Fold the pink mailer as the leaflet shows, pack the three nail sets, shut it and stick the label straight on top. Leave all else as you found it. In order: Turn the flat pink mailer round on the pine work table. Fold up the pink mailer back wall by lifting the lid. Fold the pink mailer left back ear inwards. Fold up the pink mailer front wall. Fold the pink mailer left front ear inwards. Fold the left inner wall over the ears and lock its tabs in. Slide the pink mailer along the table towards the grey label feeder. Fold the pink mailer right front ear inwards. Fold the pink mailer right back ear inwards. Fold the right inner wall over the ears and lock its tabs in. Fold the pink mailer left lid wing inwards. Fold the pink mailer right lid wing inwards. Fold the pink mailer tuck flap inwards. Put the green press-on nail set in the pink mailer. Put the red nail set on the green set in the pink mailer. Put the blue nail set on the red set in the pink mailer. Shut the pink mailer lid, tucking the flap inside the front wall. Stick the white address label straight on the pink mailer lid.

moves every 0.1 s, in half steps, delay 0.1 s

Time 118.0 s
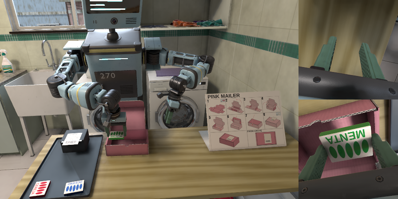C524 R457639454499599515400499496073e386579475 L522634478475596490492509599040e585571541

R544540535
R528554520
R511570506
R501576496
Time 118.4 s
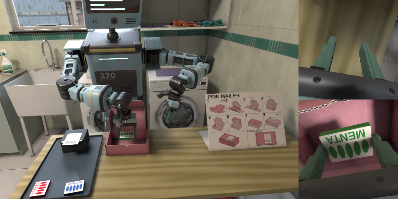C524 R467647461499599516400500496073e395583477 L522634478475596490492509599040e585571542

R495564493
R495548496
R498532499
R500518500
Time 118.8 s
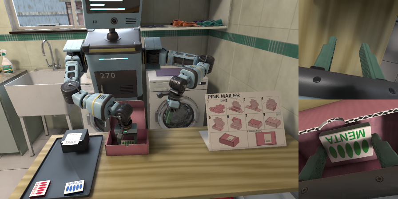C524 R467660460499599516400500496073e397590480 L522634478475596490492509599040e585571542

hold
R500502500
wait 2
R502502501500500500509
hold
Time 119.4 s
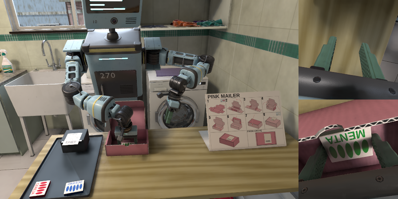C524 R467663460499599516400500496073e397591481 L522634478475596489492509599040e585571542

hold
hold
hold
hold
R502482501
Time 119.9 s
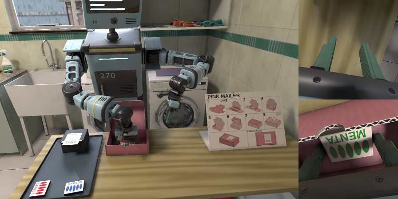C524 R467663460499599516400500496082e398591481 L522634478475596490492509599040e585571542

R503452505e493472487
R502422504e487456482
R497404500e482452481
R483412489e474456482
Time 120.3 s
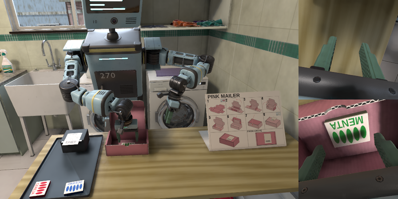C524 R468651461499599515400500496082e396586478 L522634478475596489492509599040e585571542

R462436470
R440464457
R422484453
R406496458
